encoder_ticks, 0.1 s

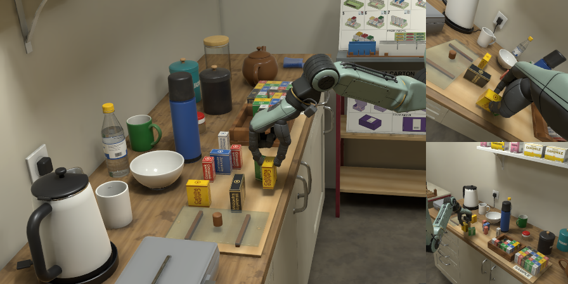R joints -22 6 109 -21 -82 31, 587 142 103, 4 -1 -100, 98 -22 4, 11, tips 19 34 148, 21 76 151, 8 53 82, -13 49 73. Torso joints 786. Camera 598 1454 776, 9 -90 -42, -99 -5 -9
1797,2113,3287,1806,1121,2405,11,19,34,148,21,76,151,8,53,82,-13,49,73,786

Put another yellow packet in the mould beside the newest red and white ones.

1808,2135,3348,1815,1048,2366,0,20,43,147,22,66,148,8,53,79,-13,49,71,786
